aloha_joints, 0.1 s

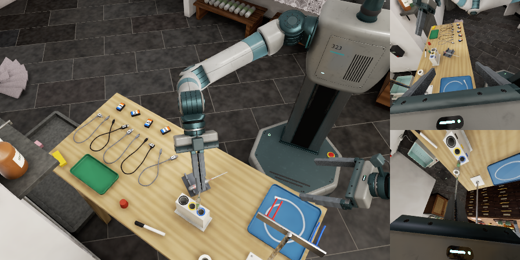R joints 63 45 -33 92 -111 80 172, 785 -321 298, 60 37 -71, -58 81 -7, 3. L joints 66 22 -40 92 98 -87 143, 632 -16 310, -9 -79 -61, -99 13 -1, 128. Torso joints 667. Camera 1141 -159 1133, -53 -26 -81, -41 91 -2
[1.145, 0.384, -0.697, 1.597, 1.708, -1.510, 2.502, 1.00, 1.092, 0.784, -0.578, 1.598, -1.937, 1.392, 3.011, 0.02, 0.667]

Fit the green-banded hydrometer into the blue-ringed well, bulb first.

[1.144, 0.385, -0.697, 1.600, 1.708, -1.510, 2.503, 1.00, 1.054, 0.723, -0.479, 1.558, -1.974, 1.449, 3.017, 0.00, 0.668]
